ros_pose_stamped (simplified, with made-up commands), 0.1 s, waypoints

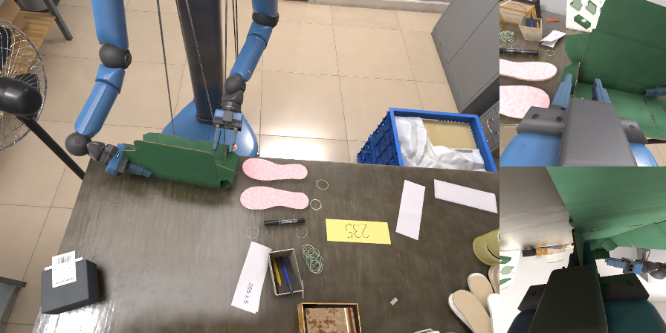R 525 -107 36, 10 86 -50, -100 9 -4, 7. L 456 145 113, 95 -10 -30, -9 -100 4, 40. Base. Camera 980 226 973, -47 1 -88, -6 100 5
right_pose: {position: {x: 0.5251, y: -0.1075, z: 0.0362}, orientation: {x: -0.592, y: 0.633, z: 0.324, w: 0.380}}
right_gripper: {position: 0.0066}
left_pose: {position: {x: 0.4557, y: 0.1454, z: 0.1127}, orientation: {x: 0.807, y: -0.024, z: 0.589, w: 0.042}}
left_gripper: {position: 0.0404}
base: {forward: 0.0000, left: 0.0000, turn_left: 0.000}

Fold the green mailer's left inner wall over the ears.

right_pose: {position: {x: 0.5257, y: -0.1071, z: 0.0340}, orientation: {x: -0.592, y: 0.632, z: 0.323, w: 0.382}}
right_gripper: {position: 0.0000}
left_pose: {position: {x: 0.4563, y: 0.1460, z: 0.1089}, orientation: {x: 0.792, y: -0.021, z: 0.609, w: 0.039}}
base: {forward: 0.0001, left: 0.0000, turn_left: 0.000}
